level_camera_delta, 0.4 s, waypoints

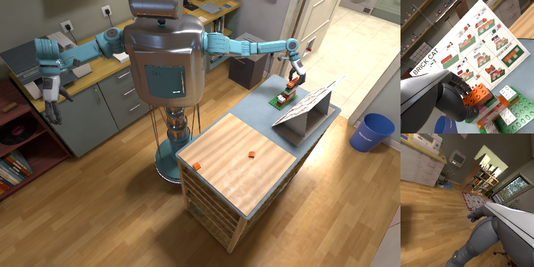R -528 657 615, 0 100 0, -8 0 -100, 96, tips 15 -12 123, 21 106 124, 4 106 125. L 566 946 1108, 0 100 0, -65 0 76, 27, tips 16 -23 125, 24 -65 126, 6 -66 125. Base. Camera 1099, -1 80 61, 100 1 0

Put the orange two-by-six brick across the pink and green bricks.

R500500500500500500500 L499508501501500499486t501491498i500505499m500503499 B500500500
